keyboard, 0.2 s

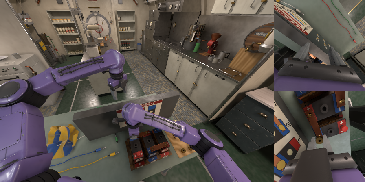R -18 533 234, 0 100 0, 12 0 -99, 26. L -99 370 398, 0 100 0, 65 0 76, 66. Base. Head 12 41. Camera 693, 0 65 76, 100 0 0

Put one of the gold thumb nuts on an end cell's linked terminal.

R> f8 s1 x14
